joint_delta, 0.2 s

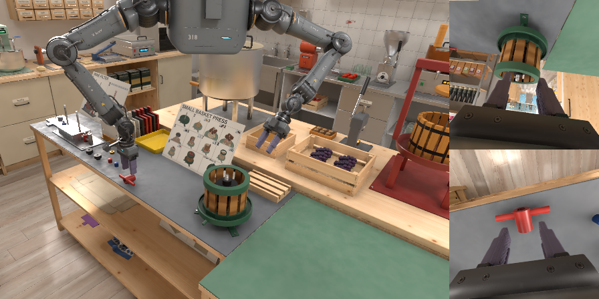R joints 35 66 -122 106 -5 -35 -20, 99 -359 68, 1 1 -100, -82 -58 -1, 52. L joints 28 74 -82 122 -9 -11 45, 324 184 258, 35 -61 -71, 86 50 -1, 46. Torso joints 747. Base. Camera 1358 -256 817, -86 23 -46, 23 97 5

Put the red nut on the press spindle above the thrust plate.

R471443508425506517515479 L500499500500500499500500 B500500500
